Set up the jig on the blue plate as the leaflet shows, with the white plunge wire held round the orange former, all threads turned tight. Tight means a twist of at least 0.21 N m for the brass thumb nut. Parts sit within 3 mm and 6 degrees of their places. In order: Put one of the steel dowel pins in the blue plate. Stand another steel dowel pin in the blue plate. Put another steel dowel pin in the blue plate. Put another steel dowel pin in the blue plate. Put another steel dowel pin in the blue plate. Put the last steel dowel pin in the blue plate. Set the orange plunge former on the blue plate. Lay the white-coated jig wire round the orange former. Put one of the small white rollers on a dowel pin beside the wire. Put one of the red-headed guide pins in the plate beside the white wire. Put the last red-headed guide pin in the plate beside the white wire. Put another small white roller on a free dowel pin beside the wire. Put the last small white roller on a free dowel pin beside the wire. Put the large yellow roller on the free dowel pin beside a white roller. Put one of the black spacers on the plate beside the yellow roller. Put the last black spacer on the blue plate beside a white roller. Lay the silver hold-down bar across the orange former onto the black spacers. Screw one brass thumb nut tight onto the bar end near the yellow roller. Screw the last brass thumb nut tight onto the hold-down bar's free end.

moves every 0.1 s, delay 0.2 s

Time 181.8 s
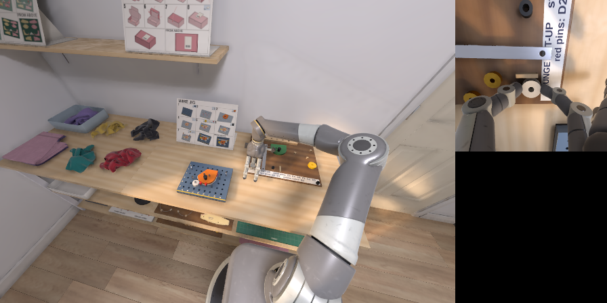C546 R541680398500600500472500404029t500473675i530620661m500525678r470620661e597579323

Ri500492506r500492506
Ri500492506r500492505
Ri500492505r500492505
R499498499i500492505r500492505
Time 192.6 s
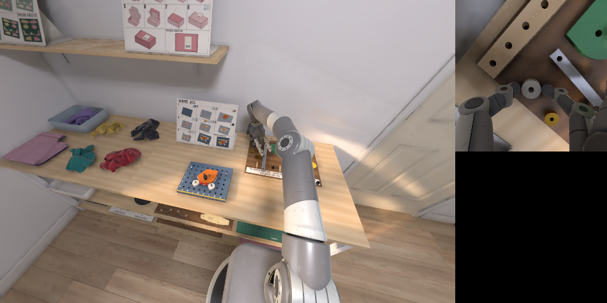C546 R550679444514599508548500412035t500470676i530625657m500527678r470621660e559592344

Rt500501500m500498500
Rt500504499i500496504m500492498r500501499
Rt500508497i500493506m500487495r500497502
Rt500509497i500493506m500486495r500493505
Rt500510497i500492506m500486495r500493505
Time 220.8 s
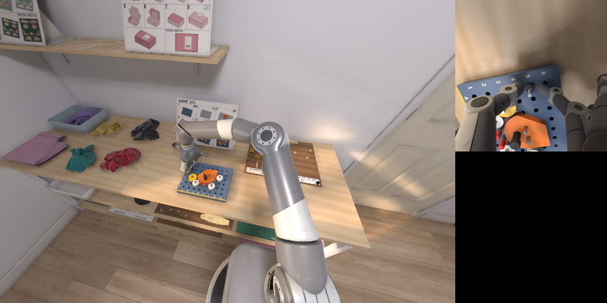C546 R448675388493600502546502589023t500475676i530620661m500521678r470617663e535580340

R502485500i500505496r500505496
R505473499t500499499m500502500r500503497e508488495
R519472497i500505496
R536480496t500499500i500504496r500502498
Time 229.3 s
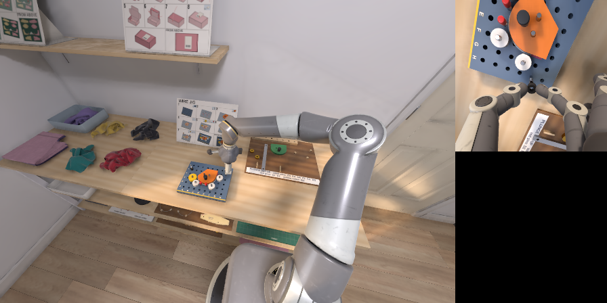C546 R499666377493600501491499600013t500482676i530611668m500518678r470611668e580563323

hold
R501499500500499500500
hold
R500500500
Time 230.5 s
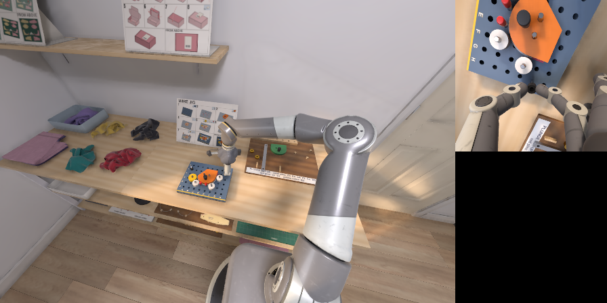C546 R499669376493600497491503600013t500482676i530611668m500518678r470611668e579565325

R500509500
R500509500e501507504
R500510500e501507504
R500509500e500505504
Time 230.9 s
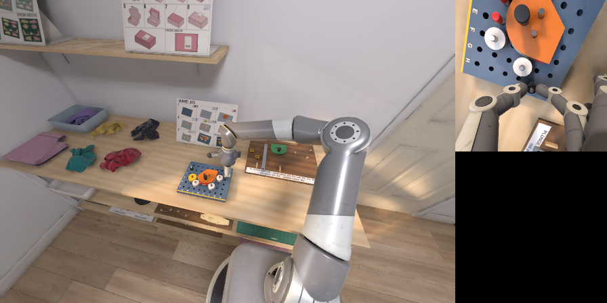C546 R499672377493600497491503600013t500482676i530611668m500518678r470611668e579568326

R500507499
hold
hold
hold
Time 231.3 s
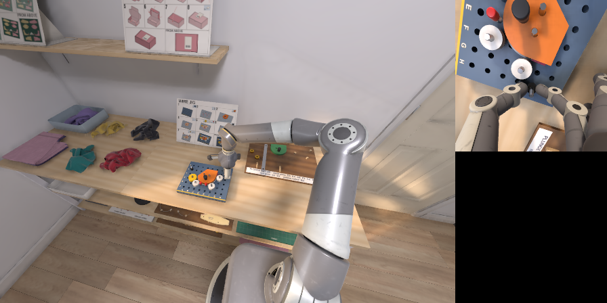C546 R499676376493600497491503600013t500482676i530611668m500518678r470611668e579569327

Rt500502499m500498500
Rt500500501m500499500
Rt500498500m500501500
Rt500497500m500502500
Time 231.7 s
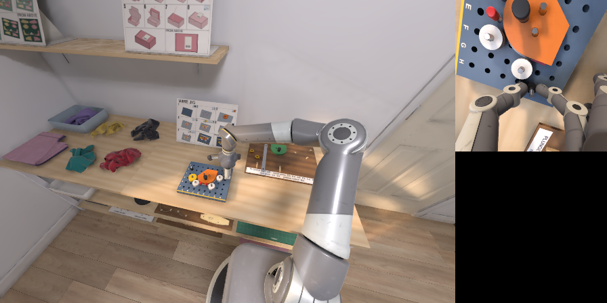C546 R499676376493600497491503600014t500481676i530611668m500519678r470611668e579569327

Rt500496499m500504499
hold
Rt500497500i500506496m500501500r500506496
Ri500510493r500510493
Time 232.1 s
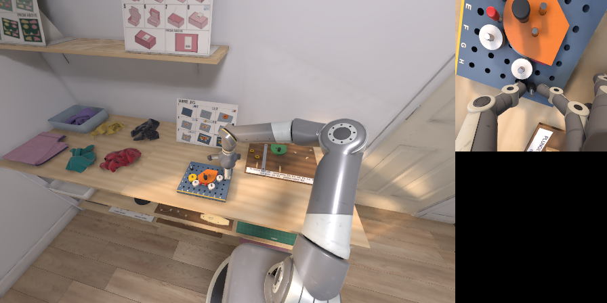C546 R499676376493600497491503600022t500477676i530612667m500522677r470611668e580569327

Ri500510492r500511492
Rt500499500r500507494
R500495500i500505496r500504496
R500488500i500504496r500504497
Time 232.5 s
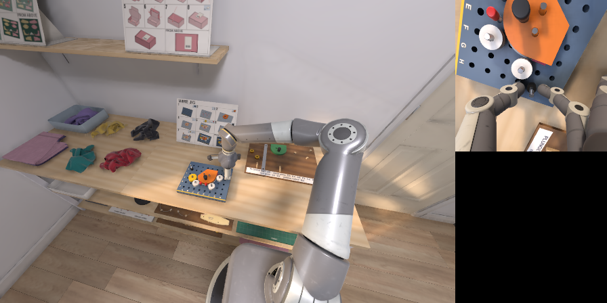C546 R499676376493600497491503600022t500476676i530620661m500522678r470622660e580569327

R500482500
R500480500r500503497
R500484500
R500493500
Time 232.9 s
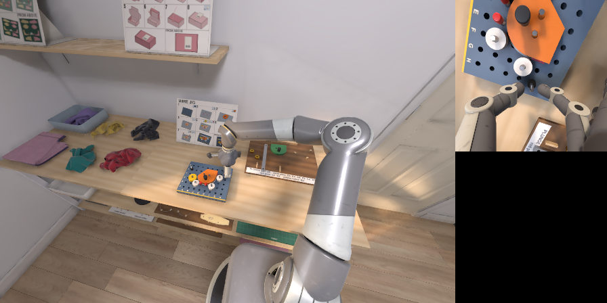C546 R499669376493600497491502600023t500476676i530624657m500522678r470624657e579565325

hold
hold
hold
Rt500497501m500504501
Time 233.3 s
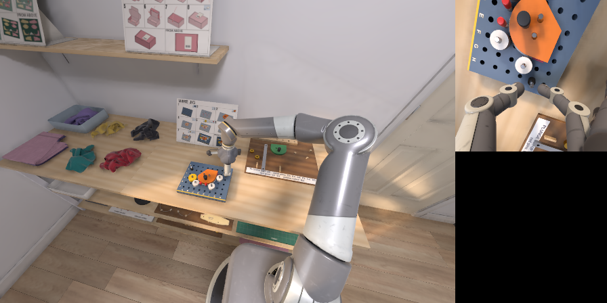C546 R498667376493600497491503600023t500476676i530624657m500522678r470624657e579565324

Rt500480506m500520505
Rt500461507m500544506
Rt500445501m500557500
Rt500451495m500548494
hold
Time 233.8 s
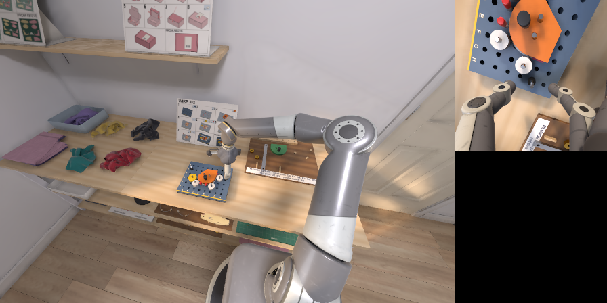C546 R499667376493600497491503600098t500442683i530624657m500563685r470624657e579565324

Rt500482494
Rt500490497
Rt500494498m500501500
R505496502500497499500t500506499m500491500
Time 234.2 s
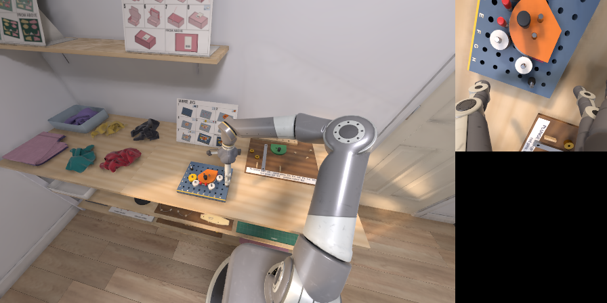C546 R499667376493600497491503600152t500408676i530624657m500590678r470624657e579565324

R514491506500492499500t500512500m500487500e507499496
R522490510500488499500t500511499m500489499e511501495
R526495512500485499500t500509499m500489499
R527499513501484499500t500508499m500488500
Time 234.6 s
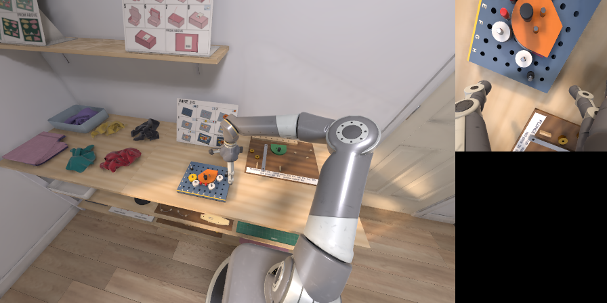C546 R504664379494600496480502598136t500418676i530624657m500578678r470624657e582564323

R528501514501484499500t500507500m500487500
R529501513501483499500t500507500m500487500
R528501513501483499500t500507500m500488500
R528501513501484499500t500508500m500487500
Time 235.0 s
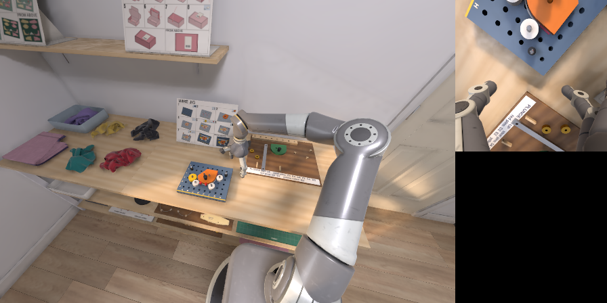C546 R516664385496600496455502589113t500427676i530624657m500563678r470624657e586565321

R528501513500484499500t500508499m500487500e511506498
R528501513501483499500t500509500m500488495
R528501513501483499500t500510500m500488489
R528500513501484499500t500510500m500487483
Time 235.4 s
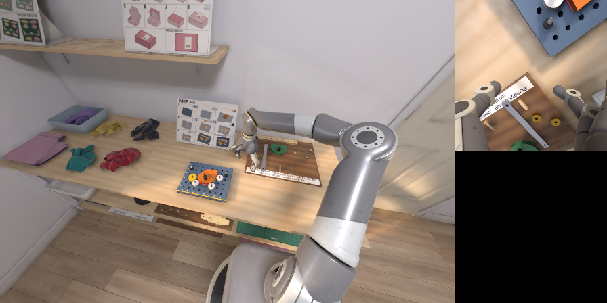C546 R529664391498600497434501575088t500436676i530624657m500547677r470624657e591567320

R528501513501484499500t500510500m500489488
R528501513501483500500t500510500m500489494
R528500513501483500500t500512493m500490498e510507498
R528501513501484499500t500512489m500494499
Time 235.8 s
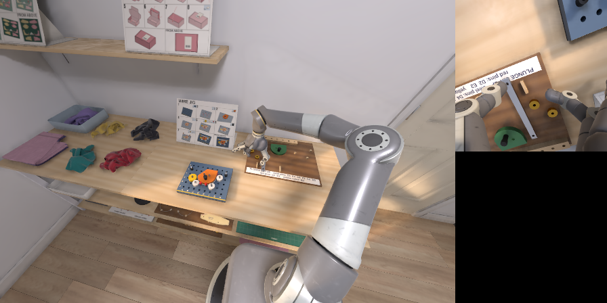C546 R543665397499600498415500553058t500449676i530624657m500530661r470624657e594569318

R528502513501484499500t500511485m500496500
R526504512502485500500t500512487m500498500
R522510510501487500500t500510492
R515511507501491500500t500507497
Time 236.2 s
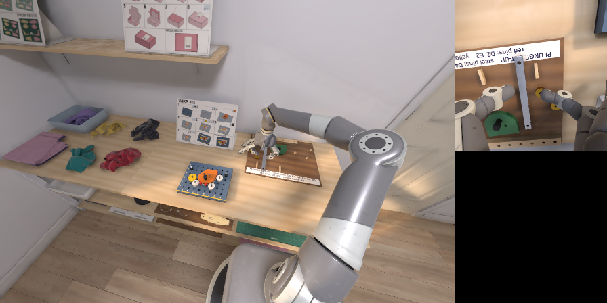C546 R554666402500600500406500533038t500463661i530624657m500524660r470624657e598571318

R505507503t500506500
R501503500t500505501
R500503500t500504500m500498499
R500503500t500505499i500496504m500495498r500496503
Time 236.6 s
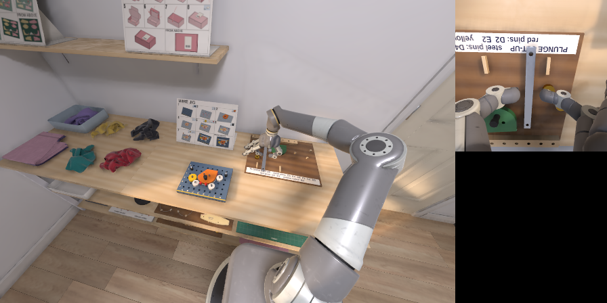C546 R558669404499600500403499525028t500472658i530624657m500524660r470624657e600574318

R500502500t500500499i500500501m500499500r500501500
R500503500t500501500i500501499m500502500
R499503500m500503501
R499503500i500502498
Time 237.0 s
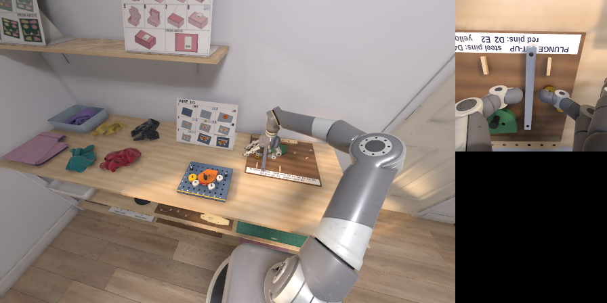C546 R558670404500600500403499526025t500474657i530623658m500522660r470624657e600574318

R500503500i500504497
R501503500
R500503500i500502498
R500503500
